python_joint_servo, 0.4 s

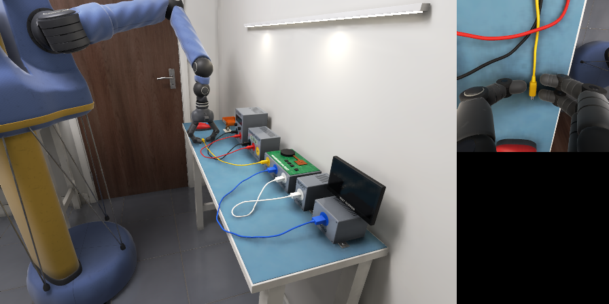R joints 105 -1 126 126 52 -7 14, 467 -548 2, 0 0 -100, -75 66 0, 21, tips 0 -22 159, 15 21 160, -15 21 160. Torso joints 719. Base. Camera -471 -1287 491, 77 48 -42, 53 -85 0
arm.servo_j([1.829, -0.025, 2.204, 2.193, 0.910, -0.128, 0.250])
arm.gripper.move(0.021)
arm.move_thumb(0.000, -0.022, 0.159)
arm.move_index(0.015, 0.021, 0.160)
arm.move_middle(-0.015, 0.021, 0.160)
torso.move(0.719)
base.move(0.000, 0.000, 0.000)

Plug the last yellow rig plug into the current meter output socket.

arm.servo_j([1.826, -0.025, 2.206, 2.192, 0.910, -0.130, 0.250])
arm.gripper.move(0.013)
arm.move_thumb(0.000, -0.018, 0.158)
arm.move_index(0.015, 0.017, 0.160)
arm.move_middle(-0.015, 0.017, 0.161)
